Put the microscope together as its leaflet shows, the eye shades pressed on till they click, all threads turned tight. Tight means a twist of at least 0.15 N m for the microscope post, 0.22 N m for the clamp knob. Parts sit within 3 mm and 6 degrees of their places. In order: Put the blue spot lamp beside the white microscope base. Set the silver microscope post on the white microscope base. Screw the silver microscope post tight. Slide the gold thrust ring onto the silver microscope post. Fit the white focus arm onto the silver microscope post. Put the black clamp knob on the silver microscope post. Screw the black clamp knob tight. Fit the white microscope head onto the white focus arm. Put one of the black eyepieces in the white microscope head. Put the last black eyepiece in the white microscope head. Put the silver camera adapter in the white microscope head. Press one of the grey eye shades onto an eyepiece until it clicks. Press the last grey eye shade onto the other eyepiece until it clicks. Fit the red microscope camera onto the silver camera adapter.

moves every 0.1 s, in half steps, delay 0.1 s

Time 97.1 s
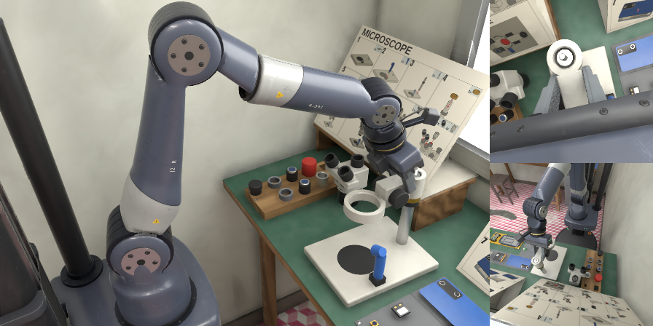C535 R571639427539590519543500410034e473550397

R497502499
R499504498
R499508498
R497510499
R499496498
hold
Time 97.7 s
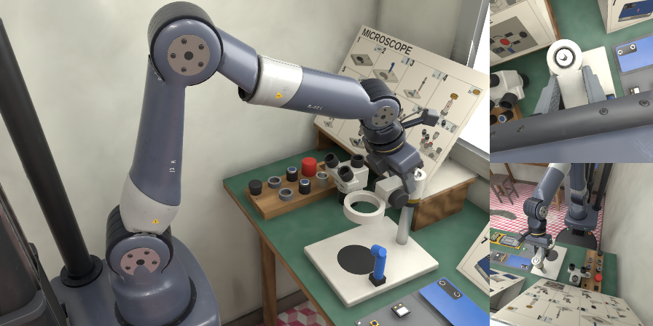C535 R571639427540590519543500410034e473550397

R499496498500500500500
hold
hold
R500500500500500500518
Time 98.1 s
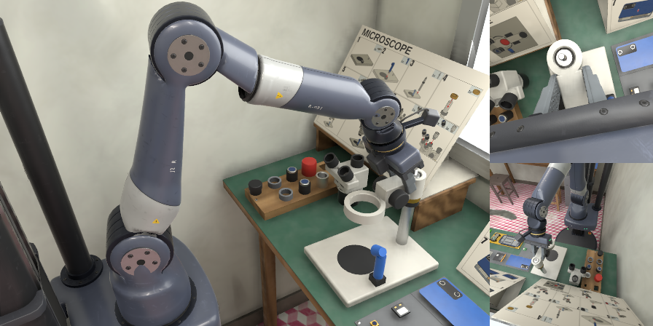C535 R571639427540590519543500410034e473550397

hold
hold
hold
R497498499
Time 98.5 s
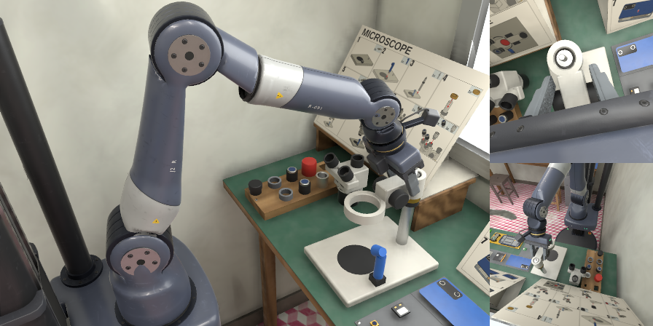C535 R571640427540590519543500410052e473550398

R492488497
R486472497
R473458507500496500500
R460452518498492501500
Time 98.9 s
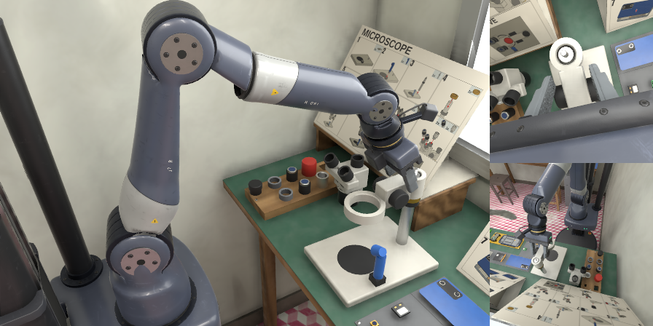C535 R569636427540590519543500410052e471549397

R448462538494484502500
R443480555491472504500
R444496559491466504500
R447506556491466504500
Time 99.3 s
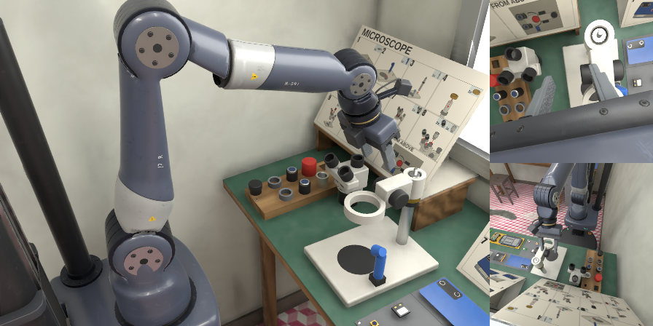C535 R558629436535591521557497418052e462547397

R449512551491466504500
R454516547491464504500
R456518541491464504500
R457518539491464504500
